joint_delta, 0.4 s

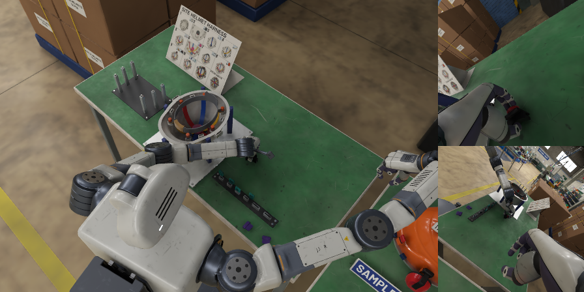R joints 94 48 -80 25 117 -104 -96, 600 -500 1093, 0 0 -100, 17 99 0, 11, tips 15 28 125, 16 65 125, 6 44 74, -10 41 66, -22 39 59. L joints 54 2 -70 57 16 -66 68, 666 -14 788, 0 0 -100, -99 -14 0, 32, tips 15 -23 124, 24 -70 125, 6 -69 125, -10 -40 66, -22 -39 59. Torso joints 728. Base. Camera -155 -296 2113, 49 27 -83, 48 -88 0

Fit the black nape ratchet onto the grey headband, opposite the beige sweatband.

R500500500499500500500501t500500500i500501500m500500500r500500500l500500500 L499500500499499501501481t500500500i500507500m501502500r500500500l501501499 B500500500
